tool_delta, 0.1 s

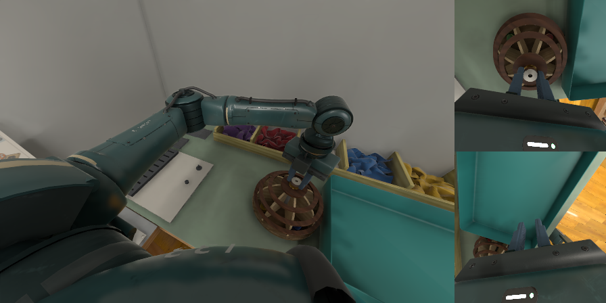R 448 294 55, 0 100 1, 18 1 -98, 21. L 199 358 261, 1 100 0, 67 0 -75, 26. Base. Head 26 43. Camera 1325, 0 68 73, 100 0 0

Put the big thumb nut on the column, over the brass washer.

R500500500500500500500 L499500502500499558474 E500499
